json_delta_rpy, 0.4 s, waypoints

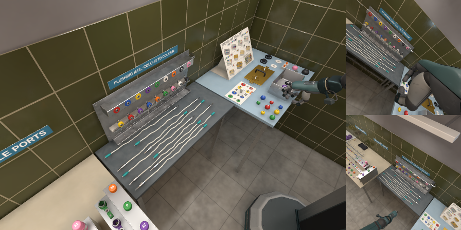R 424 -216 386, 9 -6 -99, 83 -54 11, 6, tips 18 31 106, 18 62 108, 6 43 74. Base. Camera 751 526 983, 19 -63 -75, -95 -30 1

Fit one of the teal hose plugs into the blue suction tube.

{"arm": {"position": {"x": 1.4, "y": -1.1, "z": -0.9}, "rotation": {"roll": 0.1, "pitch": 0.1, "yaw": 0.0}, "thumb": {"thumb_x": 0.1, "thumb_y": -0.5, "thumb_z": 0.3}, "index": {"index_x": -0.3, "index_y": 0.1, "index_z": 0.0}, "middle": {"middle_x": -0.1, "middle_y": 0.0, "middle_z": 0.6}}, "base": {"forward": 12.7, "left": 0.0, "turn_left": -0.3}}
